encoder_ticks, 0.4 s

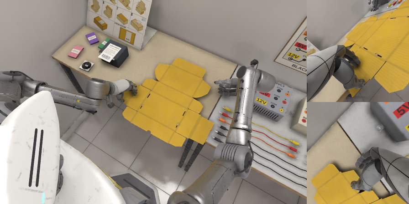R joints 50 22 -18 60 59 -85 90, 774 -154 877, -11 89 -45, 37 -38 -85, 49, tips 13 18 134, 25 83 135, 6 84 135, -11 84 131. L joints 20 59 -61 128 4 -59 66, 500 210 819, 9 -2 -100, -95 29 -9, 50, tips 13 -18 134, 25 -84 135, 7 -84 136, -11 -84 131. Torso joints 755. Base. Camera 122 -209 1751, 40 28 -88, 55 -84 -2
2612,2300,1844,2726,2722,1081,3066,49,13,18,134,25,83,135,6,84,135,-11,84,131,2273,2714,1351,3508,2097,1375,2794,50,13,-18,134,25,-84,135,7,-84,136,-11,-84,131,755,0,0,2048

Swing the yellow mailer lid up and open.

2653,2256,1893,2604,2743,1137,3170,49,13,18,134,25,83,135,6,84,136,-11,84,131,2219,2699,1365,3497,1981,1405,2809,50,13,-18,134,25,-84,136,7,-84,135,-11,-84,131,755,0,0,2048
